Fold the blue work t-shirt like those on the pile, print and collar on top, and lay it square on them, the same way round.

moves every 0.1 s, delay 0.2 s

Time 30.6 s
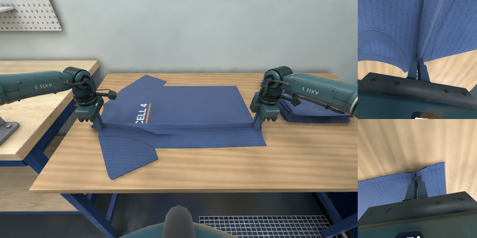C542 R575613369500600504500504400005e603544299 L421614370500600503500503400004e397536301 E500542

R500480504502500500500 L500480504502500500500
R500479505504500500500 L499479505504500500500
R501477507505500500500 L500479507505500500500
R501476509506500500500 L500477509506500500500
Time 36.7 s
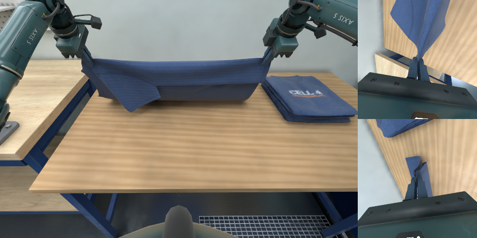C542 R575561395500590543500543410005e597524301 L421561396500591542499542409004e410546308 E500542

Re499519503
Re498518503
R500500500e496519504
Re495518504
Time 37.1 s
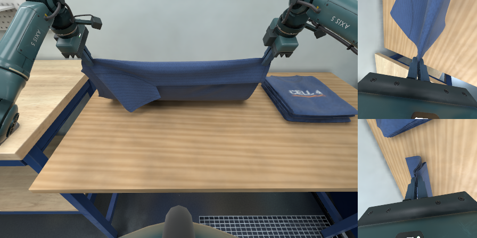C542 R575560395500590543500543410005e597531303 L421561396500591542499542409004e411548308 E500542

R500501500e494517505
Re492517505 Le499499500
Re491517505 Le499500500
Re490518504
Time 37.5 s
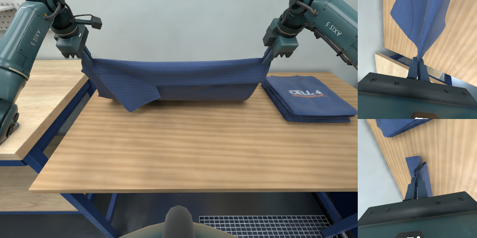C542 R575561395500590543500543410005e594539305 L421561396500591542499542409004e411548308 E500542

R500500500e490514505
R499502499e489515505 L499501500
R500509499e495515501 L499508500501499500500
R500516500501500499500e500516498 L500516499502499500500
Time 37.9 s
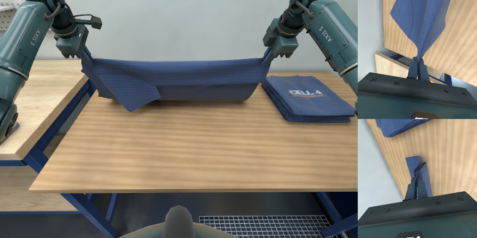C542 R575560395500590543500543410005e591544306 L421561396500591542499542409004e411547308 E500542

R501520500502500499500 L500521499502500500500
R501519499502500500500 L500519499
R501517498 L500516498502500500500
R500515497502500500500 L500514497
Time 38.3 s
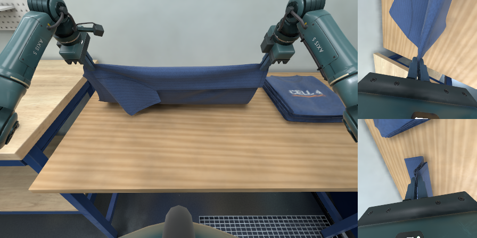C542 R575567395501590544500544410005e591552305 L421567396500590544500544410004e409553306 E500542

R499512494 L499512494502500500500
R500509491502500500500 L500510491
R500507487 L500507487502500499500
R501507484502500500500 L500506484502500500500
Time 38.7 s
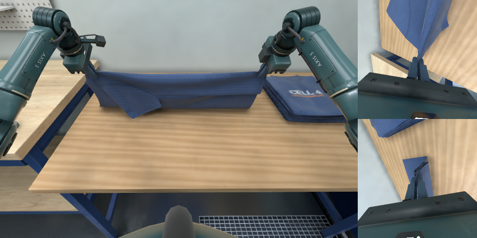C542 R575572394501589546500546411005e593556303 L421573394500589545500545411004e407557304 E500542

R501507482 L500507482502500500500
R501507482502500500500 L500508481
R500509482502500500500 L499509482502500500500
R500511483502500500500 L500511483503500500500
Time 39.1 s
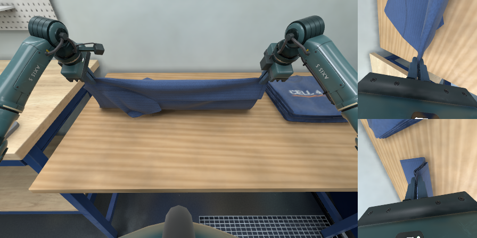C542 R575576387501587549501549413005e600562296 L421576387500588548500548412004e400564297 E500542

R500513483503500500500 L500513483503500500500
R501515484503500500500 L500515483503500500500
R501517483503500500500e511516481 L500517483503500500500
R500518483503500500500 L500518483503500500500
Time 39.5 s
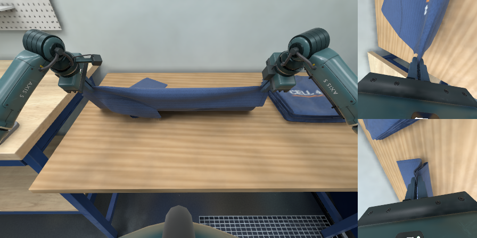C542 R575581379501585552501552415005e606567289 L421581380500586552500552414004e394570290 E500542

R500519483503500500500 L499519482503500500500
R500519483503500500500 L499519482503500500500
R501519483503500500500 L500520482503500499500e491513477
R501520482503500500500 L500519483503500500500
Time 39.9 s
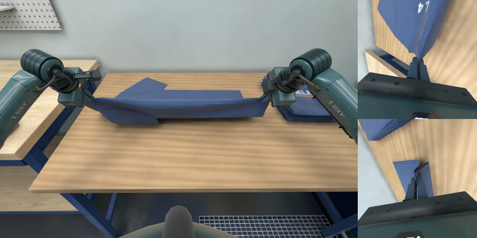C542 R575588372501583556501556417005e611572281 L421588373500583555499555417004e389575281 E500542

R501519482503500500500 L500518483503500500500
R500518482503500500500 L500517482503500500500
R500516483503500500500 L499516482503500500500
R500515483503500500500 L500515482503500500500
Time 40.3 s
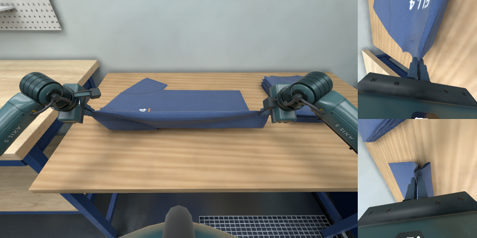C542 R575596365501581559501559419005e615575272 L421596366500581559500559419004e385579271 E500542

R501513483503500500500 L500513482503500500500
R501511482503500500500 L500511482503500500500
R501510482504501500500 L499510482503500500500
R500510482504500500500 L499510482503500500500
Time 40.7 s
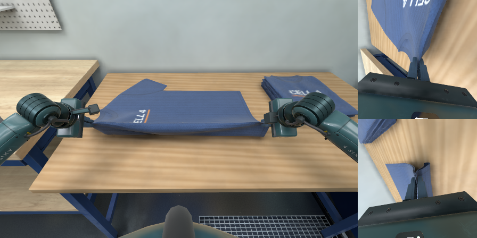C542 R575602359500578562501562422005e618576265 L421602359500578562500562422004e382580264 E500542

R500509483503500500500 L500509483504500500500
R501509484503500500500 L500508484504500500500
R501509484 L500509484
R500509485502500500500 L500509485502499500500
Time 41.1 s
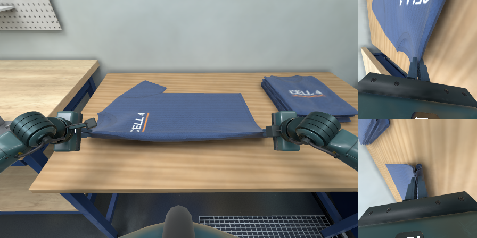C542 R575606351500575566500566425005e622574257 L421606352500575566499566425004e378579256 E500542

R500508486 L499509486
R500509486502500499500 L500509486501500500500
R501509486 L500509486501500500500e497498485
R501509486501500500500 L500509486502500500500e500503483
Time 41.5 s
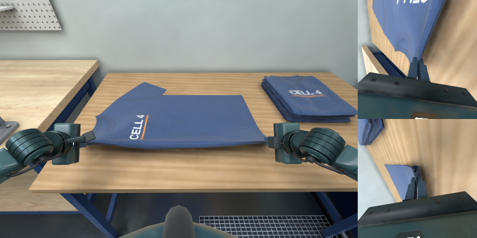C542 R575609345500573568500568427005e625572251 L421609345500573568500568427004e376577249 E500542

R500508487501500500500 L500508487e501504483
R500508488502500500500 L499508488
R500508489 L499508489501500500500
R501508490501500500500 L500508489502500500500
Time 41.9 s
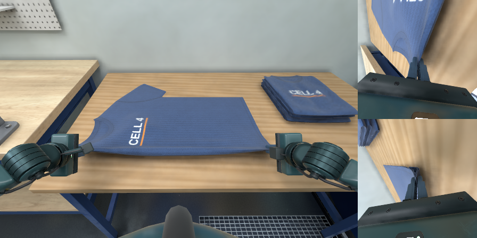C542 R575613339500572570501570428005e627570245 L421613339500572569500569428004e375578241 E500542

R501505493501500500500 L500504493
hold
R500500500 L500500500
hold
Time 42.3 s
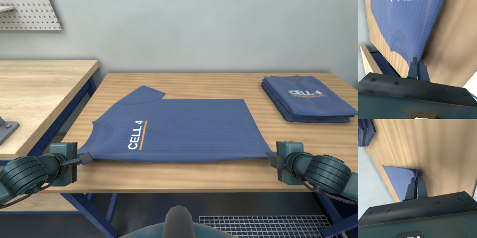C542 R576616335500570571500571430005e628568243 L421616336501571571500571429004e374577237 E500542

hold
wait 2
R500500500500500500521 L500500500500500500522
hold
hold
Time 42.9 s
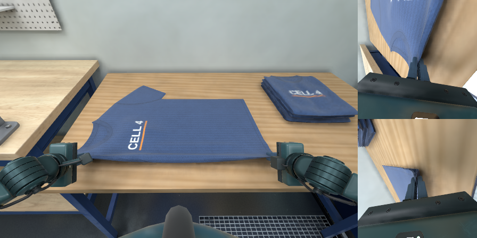C542 R576616335500570571500571430005e628568243 L421616336501571571500571429005e374577237 E500542

hold
hold
hold
R500500499 L500500499
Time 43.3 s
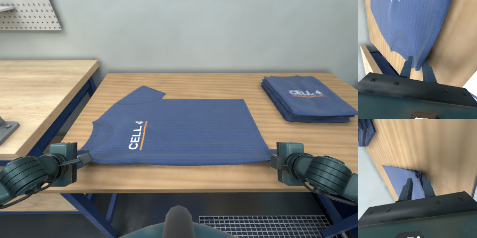C542 R576616335500570571500571430026e628568243 L421616336501571571500571429026e374577237 E500542

R500499496499500500500 L499500496499500500500
R501498493498500500505 L498498493498500500505
R502497489497500500500 L498497489497500500500
R503496487 L498496487
R503495486498500500500 L498496486498500500500
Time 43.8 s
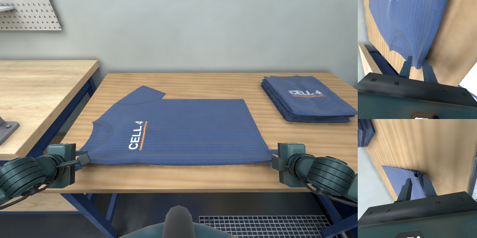C542 R576615333500572569500569428031e629566242 L420615333501572569500569428031e373574236 E500542

R502495487497500500500 L498494487497500500500
R501494490497500500500 L498494490
R501493494496501500503 L499493494496500500503
R501491497493500500500 L499492497493500500500
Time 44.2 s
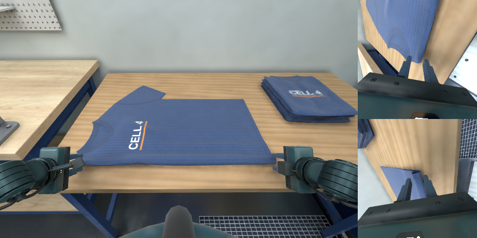C542 R577614328500574567500567426031e631560241 L419614328501575567500567425031e370569235 E500542

R500489500491500500504 L500489499491500500506
R500487501490500500500 L500487500490500500500
R500486501489500500504 L500485502489500500504
R500485502489500500500 L500485503489500500500
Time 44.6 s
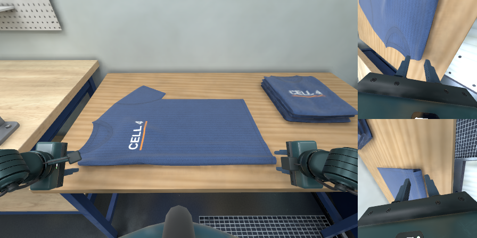C542 R577609327500582558500558418038e631558243 L419609327500582558500558418037e369564239 E500542

R499486503490500500503 L500486503489500500504
R499487503490500500500 L500488503490500500500
R500490504490500500505 L500491504490500500504
R500493506490501500500 L500493506490500500500
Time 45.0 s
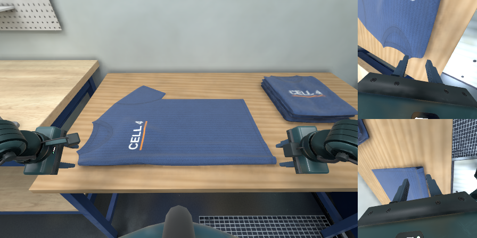C542 R577603328500589545500545411044e629562250 L419603328500590544500544410045e370567248 E500542

R500495508490500500504 L500494509490501500504
R499495511490500500500 L501495512490501500500
R499495515490500500504 L501495515491500500504
R499496518490500500500 L501496518491500500500
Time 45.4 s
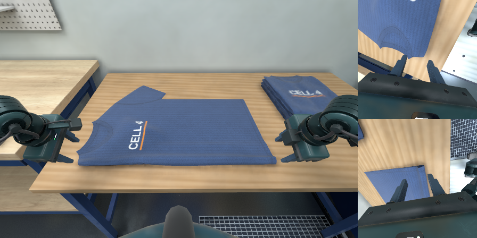C542 R577600331500595532500532405053e625568259 L419600331500595531500531405053e375571258 E500542

R499496521491500500504 L501496521491500500504e514500533
R498496523491500500500e483500532 L502496523490500500500e513493535
R497496525491500500504e485491533 L502496526490500501505e513488535
R498497527490500500500e486484533 L502497528491500500500e514484534
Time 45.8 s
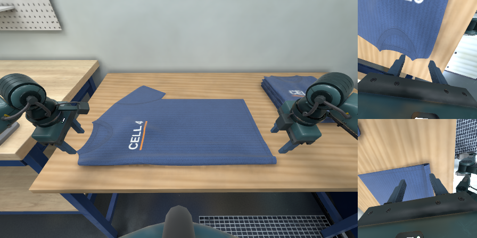C542 R577599338500598520500520402061e620570269 L420599338501598519500519402061e379572268 E500542

R498498529490500500505e484481533 L502498529491500500504e515481533
R498498531491500500500e482479533 L502498531491500500500e517479534
R498498526493500500500e484482526 L502499526493500500500e516482528
R500499514e491490513 L500499514496500500500e508490514
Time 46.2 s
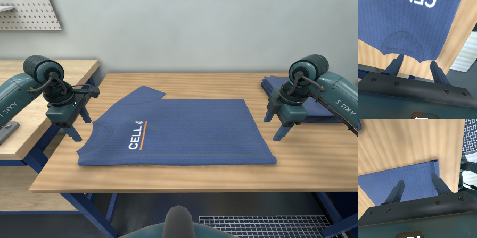C542 R575597351500600503500503400070e611563286 L421598352500600503500503400070e387564286 E500542

hold
hold
hold
hold
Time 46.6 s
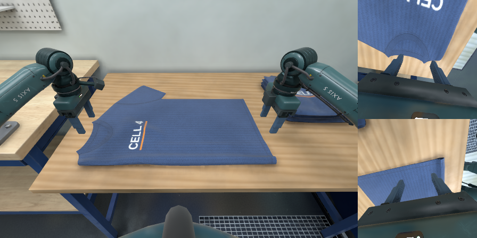C542 R575597355500600500500500400070e609560290 L421597355500600499500499400070e390561290 E500542

hold
B507500500
B521500500
B538500500
B551500500
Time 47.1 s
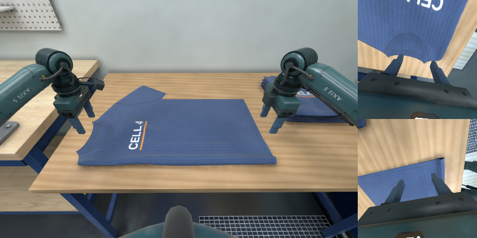C542 R576597355500600501500501400070e609560292 L421597356500600500500500400070e389562292 E500542

B557500500
B556500500
B548500500
B536500500
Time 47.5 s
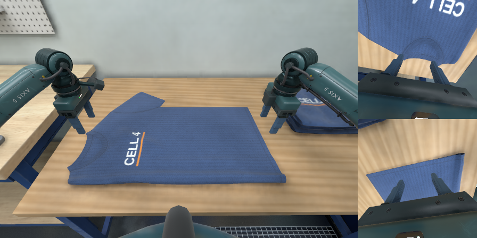C542 R576597355500600501500501400070e609560292 L420597355500600500500500400070e389561292 E500542

B519500500
hold
hold
hold
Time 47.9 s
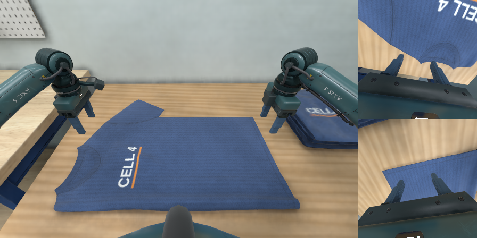C542 R575598355500600500500500400070e609560289 L421598355500600499500499400070e389561289 E500542

L500501501
hold
hold
hold
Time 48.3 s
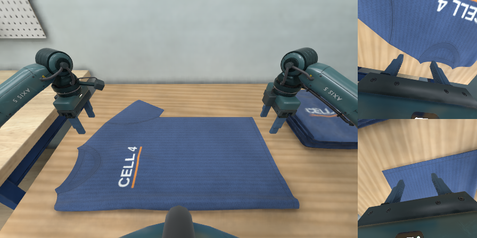C542 R575597355500600501500501400070e609560289 L421597355500600500500500400070e389561290 E500542

E500506
E500518
E500527
E500524
hold
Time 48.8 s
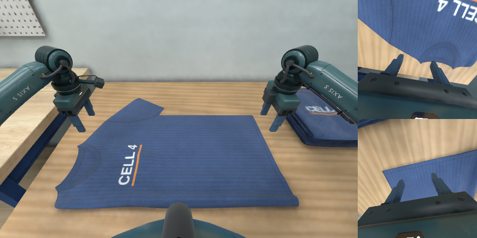C543 R575597355500600501500501400070e609560290 L421597356500600500500500400070e389561290 E500543

hold
hold
hold
hold
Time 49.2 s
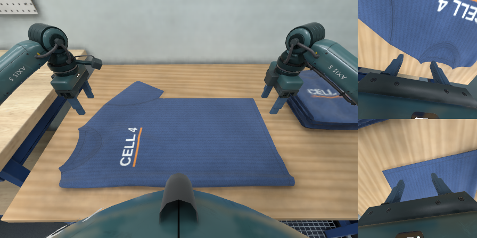C548 R576595356500600501500501400070e609558291 L421596357500600500500500400070e389560291 E500548

hold
R499511506 L500511505
R498522512 L500521511
R498527514 L500526514
R499524513 L500524513
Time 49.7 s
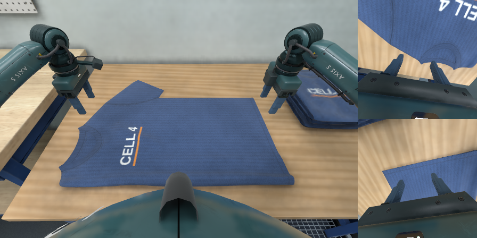C548 R575598358500600501500501400070e608559291 L420598358500600500500500400070e390560292 E500548

R499521511500500500500 L500521510
R499520509 L500520508
R499518507 L500518507
R500516505 L500516505
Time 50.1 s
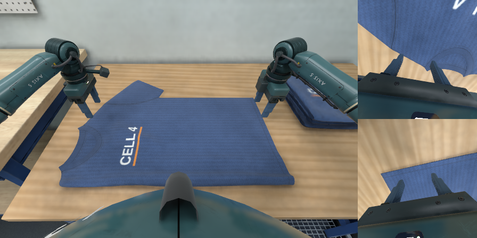C548 R575608363500600500500500400070e604562294 L420608363500600499500499400070e393563294 E500548

R500514504 L500514503
R500512502 L500512502
R500510501500501500500 L500510501
R500509501 L500508501
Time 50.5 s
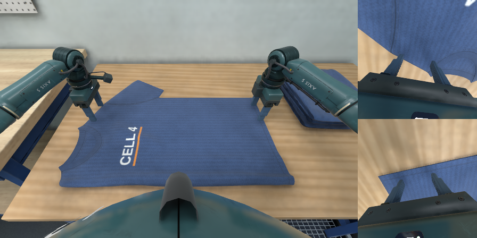C548 R575615365500600500500500400070e602564295 L420615365500600499500499400070e396565294 E500548

R500507501 L500507500
R500506500 L500506500
R500505500 L500504500
R500504500 L500503500
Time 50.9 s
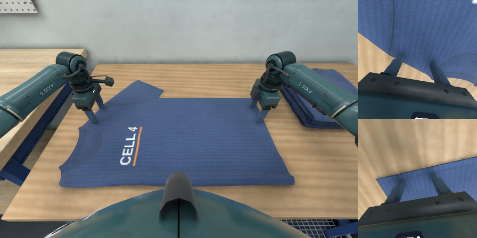C548 R575618365500600500499500400070e601565295 L420618365500600500500500400070e396566294 E500548

R500503500 L500503500
hold
hold
R500503499500500500496 L500503499500500500496
R500503498500500500492 L500503499500500500492
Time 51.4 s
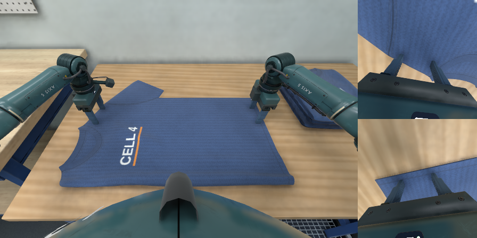C548 R575619365500600500499500400070e601565295 L420619365500600500500500400070e396566294 E500548

R500503497 L500502498
R500503498499500500497 L500503498500500500497
R500503497 L500503497
R500503497499500500496 L500503497500500500496
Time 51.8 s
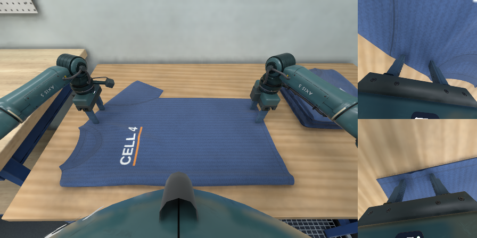C548 R574619365500600501500501400060e602566294 L421619365500600500500500400060e396566294 E500548

R501503497
R501503497500500500496 L500503498500499500497
R501503497 L500503497
R500503497499500500497 L499503497500500500496
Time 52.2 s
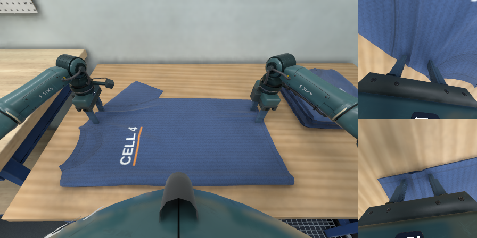C548 R574619364500600500500500400052e602566294 L421619364500600500500500400052e395567293 E500548

R500503497 L499503497
R500503497499500500496 L499503497500500500497
R500503496
R500503497500500500497 L500503497499500501497
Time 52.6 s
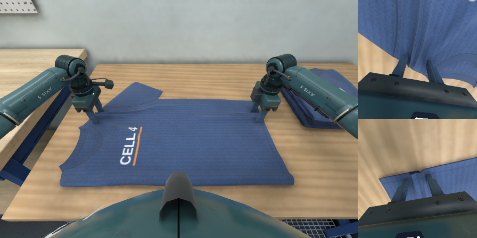C548 R574619363500600500500500400045e603566293 L421619363501600500500501400045e394567292 E500548

R501503497 L500503497
R501503497499500500496 L500503497500500500496
R501503496 L499503497
R500503497499500499496 L499503497500500500497
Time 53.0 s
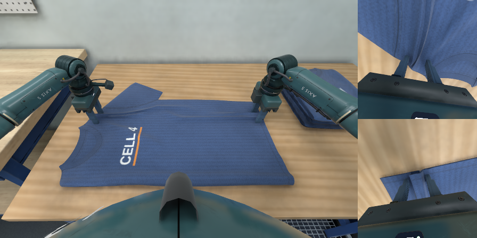C548 R574619362499600500500500400039e604566292 L421619362500600500500500400038e394567292 E500548

R500503497
R500503497500500500497 L500503497499500500496
R501503497
R501503497499500500496 L499503497500500500497
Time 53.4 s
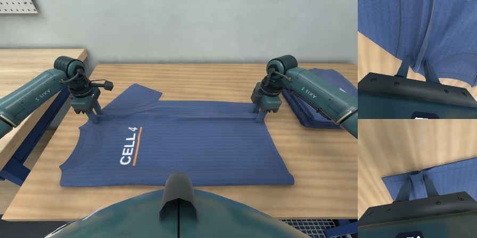C548 R574619361500600501500501400032e604566292 L421619361500600500500500400031e393567291 E500548

R501503497 L499503497
R500503497499500500496 L499503497500499500496
R500503496 L500503497
R500503497500500500496 L500503497499500500497
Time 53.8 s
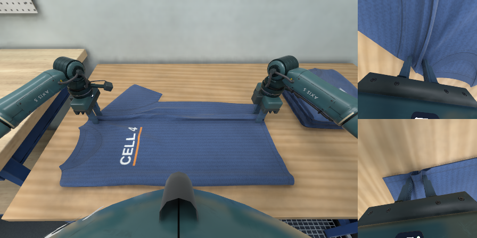C548 R574619360500600500500500400025e605566291 L421619360500600501500501400024e392567290 E500548

R501503497 L500503497
R501503497499500499496 L500503497500500500496
R501503497 L499503497
R501503497499500500496 L499503497499500500496
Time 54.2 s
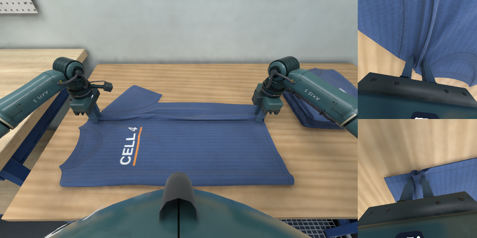C548 R574619359500600501500501400018e605566291 L421619359500600500500500400018e392567290 E500548

R501503496 L500503497
R501503497500500500497 L500503497499500500496
R501503497 L500503496
R501503497499500499497 L500503496500500500497
